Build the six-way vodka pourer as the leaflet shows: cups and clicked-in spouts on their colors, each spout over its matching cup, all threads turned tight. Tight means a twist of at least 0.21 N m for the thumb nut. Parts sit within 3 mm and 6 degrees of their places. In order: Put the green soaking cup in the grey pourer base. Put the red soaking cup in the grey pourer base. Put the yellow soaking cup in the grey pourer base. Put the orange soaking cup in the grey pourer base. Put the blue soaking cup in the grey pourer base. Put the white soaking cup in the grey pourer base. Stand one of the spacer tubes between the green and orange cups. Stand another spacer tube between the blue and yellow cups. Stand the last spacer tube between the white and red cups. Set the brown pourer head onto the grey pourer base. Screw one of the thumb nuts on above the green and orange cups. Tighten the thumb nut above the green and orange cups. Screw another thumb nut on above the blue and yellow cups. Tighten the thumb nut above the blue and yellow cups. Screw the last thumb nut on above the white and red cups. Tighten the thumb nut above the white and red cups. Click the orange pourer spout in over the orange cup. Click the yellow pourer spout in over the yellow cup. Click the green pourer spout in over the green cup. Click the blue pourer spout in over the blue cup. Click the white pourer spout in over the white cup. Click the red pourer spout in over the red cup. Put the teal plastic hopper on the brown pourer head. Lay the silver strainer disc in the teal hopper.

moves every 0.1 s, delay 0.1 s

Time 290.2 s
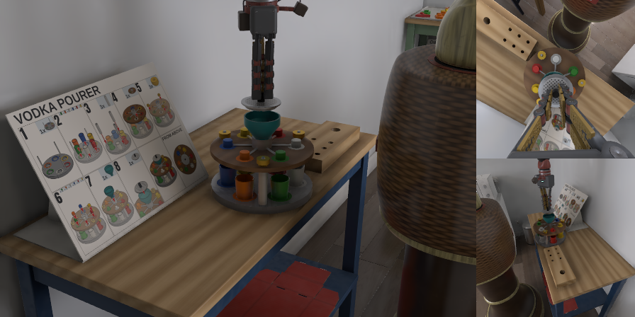C524 R511596557501600500510500401014e557434541

hold
hold
hold
hold
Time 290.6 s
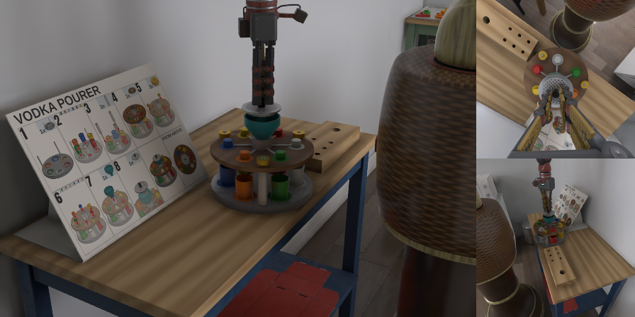C524 R511599557501600501510501401014e555436542

hold
R501504501
R501509501
R502511500
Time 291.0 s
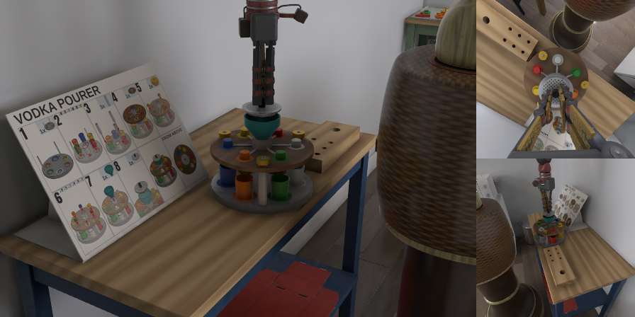C524 R511600557501600501510501401014e553437542

R502508500
R502504501
hold
hold
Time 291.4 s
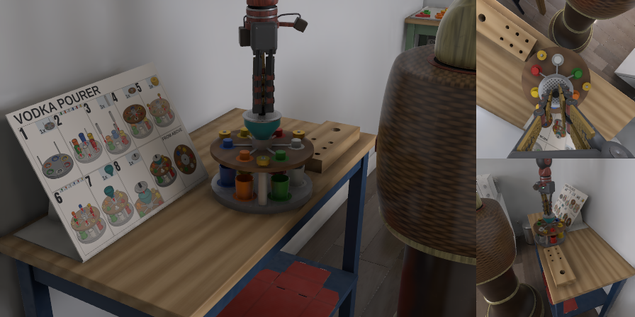C524 R511604557501600501510501401014e552439543

hold
R501499500500500500515
hold
hold
hold
